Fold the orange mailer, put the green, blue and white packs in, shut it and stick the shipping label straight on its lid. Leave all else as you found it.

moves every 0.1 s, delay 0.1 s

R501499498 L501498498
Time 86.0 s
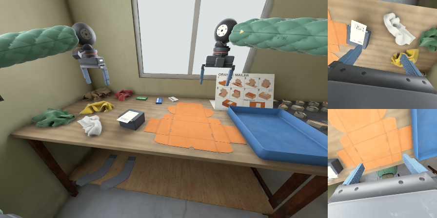C528 R561536385500600500596500474110e650499296 L411537394500600500404500526110e328515305

R501497498 L501497498
R501493499e497497505 L501492499e503492504
R500487499e497491505 L501487499e503486504
R500481498e497485506 L501481498e503480504
R501477498e497482505 L500477498e503477504
R501472499e496479505 L500471499e504474504
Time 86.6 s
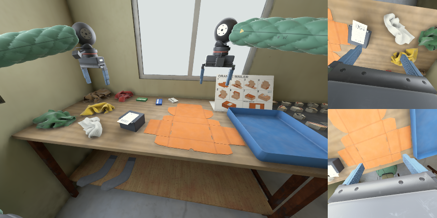C528 R561535385500600500596500474110e650499296 L411537394500600500404500526110e328515305

R501473499e496480505 L501472499e504474504
R500476499e496481506 L501475499e503476504
R501478499e497482506 L501478499e503477504
R501477499e497481505 L501477499e503476504
R501477498e497481505 L501476498e503476504
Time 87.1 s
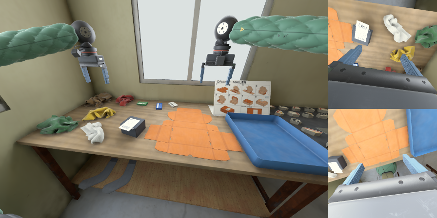C528 R561534385500600500596500474110e649499296 L411536394500600500404500526110e328514305

R500477498e497481505 L500476498e503476504
R500477498e497481506 L500477498e503477504
R501477499e497481506 L501477498e503476504
R501476499e497480505 L501476499e503474504
R501477498e497480505 L501476499e503474504
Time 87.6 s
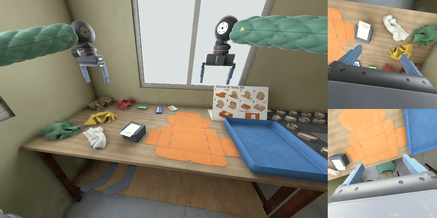C528 R561534385500600500596500474110e650498296 L411536394500600500404500526110e328513305

R501475498e496479505 L501474498e503474504
R501476498e496480506 L501475498e503475504
R501477498e496481506 L501476498e503476504
R501479498e497483506 L501479498e503477505
R501478499e496481506 L501478499e503476504
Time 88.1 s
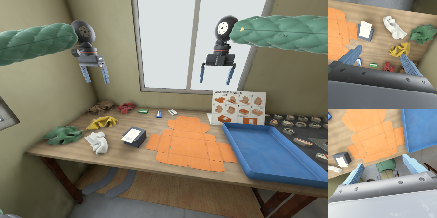C528 R561534385500600500596500474110e650499296 L411536394500600500404500526110e328514305

R500477499e496481506 L501477499e503475504
R500481498e497483506 L501480498e503478504
R501485498e498486506 L501485498e502480504
R501492498e497493506 L500492498
R501497499
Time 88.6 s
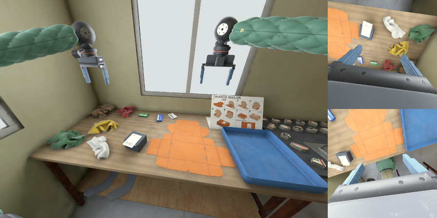C528 R561535385500600500596500474110e650499296 L411537394500600500404500526110e328515304

hold
hold
hold
hold
hold
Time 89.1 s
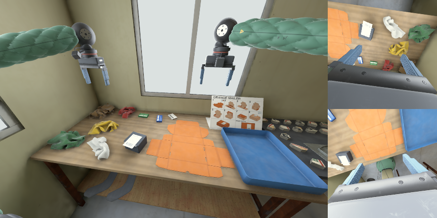C528 R561536385500600500596500474110e650499296 L411537394500600500404500526110e328515304

L502499498
L504501499
L506503500500500501500
L507504500500499502500
L509506500e506498511
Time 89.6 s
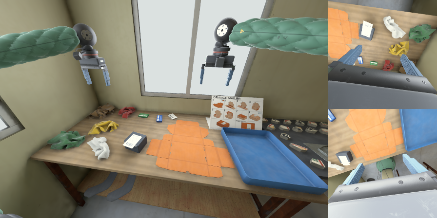C528 R561535385500600500596500474110e650499296 L412538394500600500404500526110e328515305

L511509500501499502500e507500513
L511511500501499502500e507501513
L513513500501499502500e509499514
L515514500500499502500e510497515
L518516500500499503500e511499518
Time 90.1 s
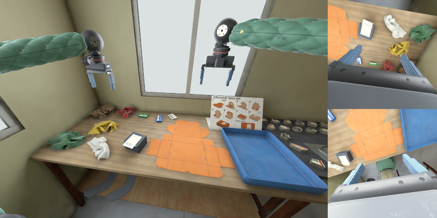C528 R561536385500600500596500474110e650499296 L417544395496600501403496524110e330516309

L519518500501499503500e511501519
L520521500501499502500e511503519
L521522498501499502500e512502519
L522523498501499502500e513503520
L523525497501499502500e514505522
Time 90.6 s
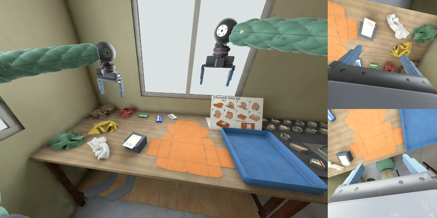C528 R561536385500600500596500474110e650499296 L426555396492600501403491523110e334517315

L524527496501499502500e514507523
L525528495501499502500e514508523
L526529494e515508523
L526530493501500501500e515511523
L526529491e515513523
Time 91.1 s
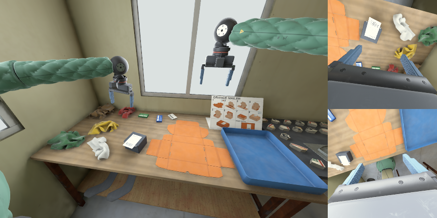C528 R561536385500600500596500474110e650499296 L438570394488599502403487521110e339520325

L527531489e515516524
L526530489500499500500e515516523
L527531487e515517523
L527531486501500499500e515517521
L526529485501500498500e515519520
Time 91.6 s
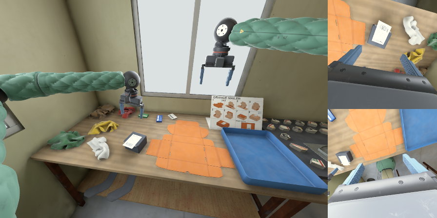C528 R561536385500600500596500474110e650499296 L450585390487599503403486520110e345528334

L525528484e513521519
L524527482500500498500e515523519
L523526482500500497500e513521516
L522525482499500497500e512522515
L521523482499500497500e514522515
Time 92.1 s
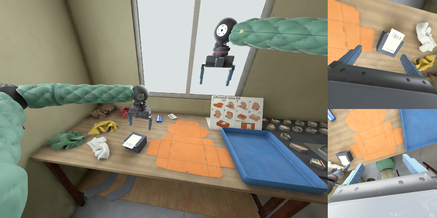C528 R561536384500600500596500474110e649499295 L464602382490599503403489520110e350537342

L521522482499499497500e513520514
L519520482500499497500e512519512
L517518482500500497500e510520510
L515515483499500497500e510520509
L514513484e509519509
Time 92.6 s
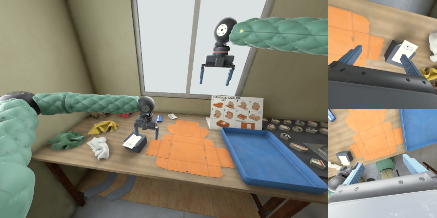C528 R561535384500600500596500474110e649499295 L474614373495600502402494519110e354547347

L513512485499499498500e508518508
L512511486499499498500e507516507
L510508489499499498500e506513506
L508507490500500498500e506510505
L507505491e505509504
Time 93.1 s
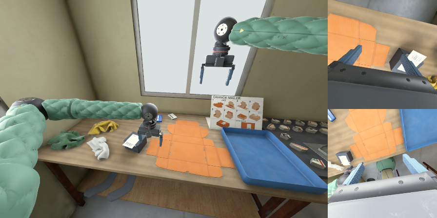C528 R561535384500600500596500474110e649499295 L480620367498600500402498518110e357554350

L505504493500500499500e503509503
L503501496
hold
hold
L501498499
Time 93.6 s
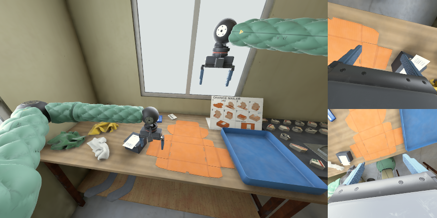C528 R561536384500600500596500474110e649499296 L482623364500600500402500518110e357558350

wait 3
L501498498
L501497498
L501497498
hold
hold
R508523487500499500460
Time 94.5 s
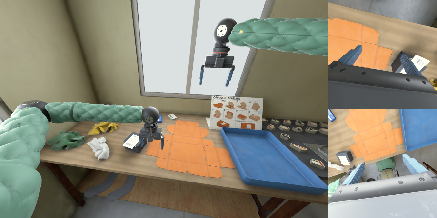C528 R561536384500600500596500474110e649499296 L482623364500600500402500518110e357557350

R516547476500499500460
R522559471500499500460e529533485
R521558471500498501460e526530484 L502498498500500500500
R519559470500498500460e525531484
R517557471500498500460e524532485
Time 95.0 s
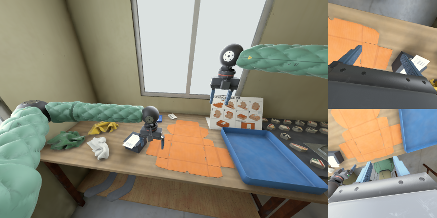C528 R569560373500600500597500476050e660510288 L482622364500600500402500518110e357557350

R518558471500498500461e523532484
R519560471e522533483
R520560471500499500500e520534483
R520560471500498500500e519533482
R519558472e518530481
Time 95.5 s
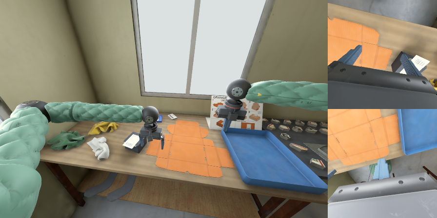C528 R577588360500600500598500478000e673525278 L482622364500600500402500518110e357557350

R518558471500498500500e516530481
R518558472e515531481
R517554473500498500500e513530482
R511535482e508518489
R504512492e502507498
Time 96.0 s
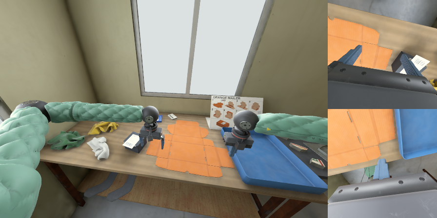C528 R587621345500600500598500482000e681540267 L482622364500600500402500518110e357557351

R500499499
hold
hold
hold
R500498499
R500497498
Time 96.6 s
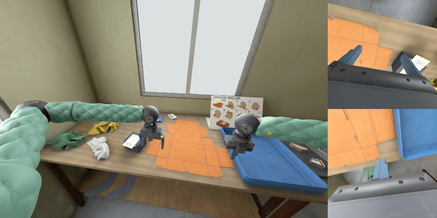C528 R587622345500600500598500482000e682541265 L482622364500600500402500518110e357557351

hold
R500498499
hold
hold
R499516499500498500500 L501516499500502500460
R498533499500496500500 L501533499500504500460
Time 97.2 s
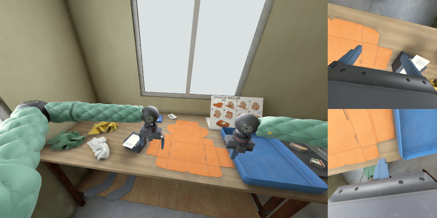C528 R587622345500600500598500482000e682541265 L482622364500600500402500518110e357557351

R498544500500495500500 L501544499500505500460e506520504
R498542501500495500500 L501543500500505500460e506518504
R498541500501496500500 L501541499500505500460e509517505
R498540499501496500500 L501539498500505500460e507519504
R499529498 L501528499500503500467e507514504
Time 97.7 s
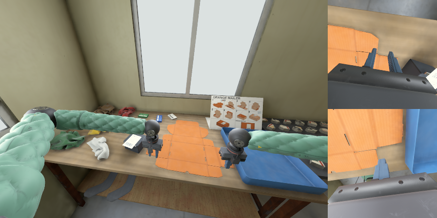C528 R587644345500600500600500490000e681550269 L483644364500600500404500527022e359566352

R499518498 L500519499
R500511499 L500511499
R500511499 L500511498
R498506500 L502506499
R496502501 L504502499
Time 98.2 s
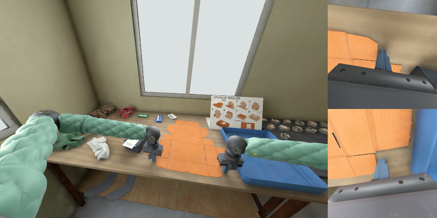C528 R586653345500600500600500492000e680555272 L483653364500600499404500528000e361571353

R494499501 L506502498
R495499501501499500500 L506501498501500499500
R497495500508499500500e501499498 L505497499508500497500
R499490499515500499500e505499489 L504492499514500495500
R498487499519500499500e508501484 L504488498518500494500
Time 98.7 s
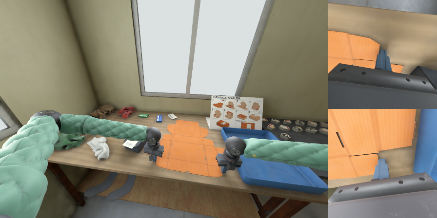C528 R585653346501600507600500492000e680556272 L484653364501600506404499528000e361571353

R496486499519501499500e507503486 L504487497518499494500
R494487499513507500500 L505487497513493496500
R492487499506513500500 L506487497505487498500
R491485500501511501500 L509484498501490498500
R489481501 L511481498500496499500e511495509
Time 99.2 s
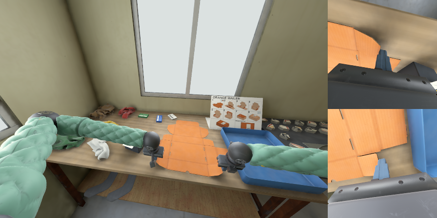C528 R583647346506596527598499480000e682556268 L486647364503596527401499516000e360572352

R485479502 L514479497e514493511
R481481502 L518480495499500499500e519494513
R474488503495500501500 L527487494495500500500e527498519
R465494505490500503500 L535493492490500501500e537501524
R461499507486500503500 L539500493486500502500e542505525
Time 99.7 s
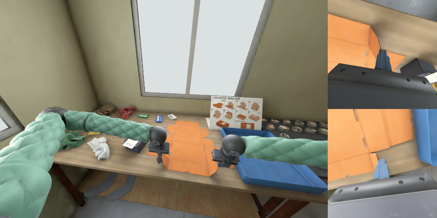C528 R574639348505597523598500478000e679552275 L495640362503597523401500515000e367569358

R462502506486500503500 L538502492485500502500e541507522
R463508505487500503500 L536508492487500501500e540509519
R468516504490500503500 L531515492490500501500
R474524502494500502500 L525524493494500500500
R482527502 L518528495
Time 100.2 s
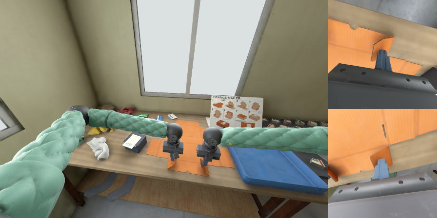C528 R556644350500600501598500478000e666554295 L513645358500600501401500515000e387572367

R490520500 L509520497500500500500
R497503500 L503503498
R499478499500499500500e500489501 L501479499
R500458500500498500500e502478498 L501459500500502500500e501493501
R502447504500497500500e503473496 L499447505e497473503
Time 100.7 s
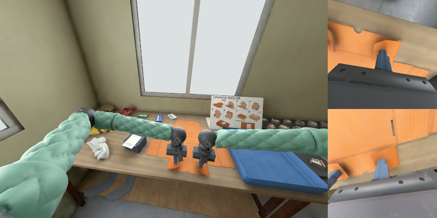C528 R552646351500600500598500479000e662557299 L517646357500600500401500515000e393576369

R508450510500498500500e505476493 L496450512500502500500e494469502
R517464522500498500500e504484493 L491463527500502500500e491475498
R527476534500498500500e505492493 L487477540500503500500e485489495
R532488540500498500500e503499496 L484488549e487493495
R533493541500498500500e503501497 L484493551500502500500
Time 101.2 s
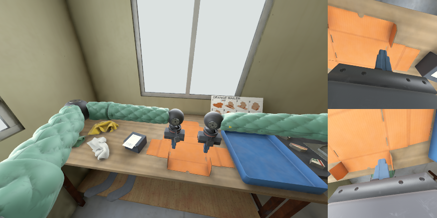C528 R559628360500600500599500483000e664546296 L514628368500600500402500519000e388564369

R534497540500498500500e500503500 L482497550500502500500
R536500539501498500500e499506502 L481500549500502500500
R536504536501498499500e499507502 L479504547501502500500
R538505536501498499500 L478505548501502500500
R537509535500497500500 L477510545501502500500
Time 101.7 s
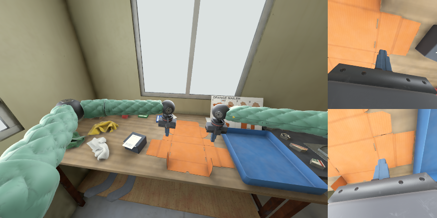C528 R578627382500600500599500487000e666545293 L503628396500600499403500523000e381561366

R538509535 L477509546501502500500e499504499
R533519530501498500500 L480519540501502500500e501506500
R527529525501498499500 L484528533500503500500
R516541515500498499500 L490540519
R507544506501498500500 L496544508501502500500
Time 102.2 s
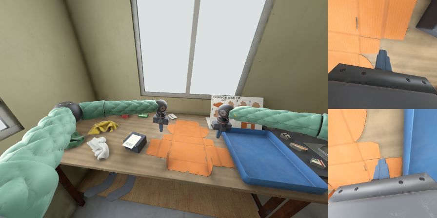C528 R595637398500600500600500491000e665551295 L493638417500600499404501527000e379565364

R502531500 L499531501
R500510498 L500510498
hold
hold
hold
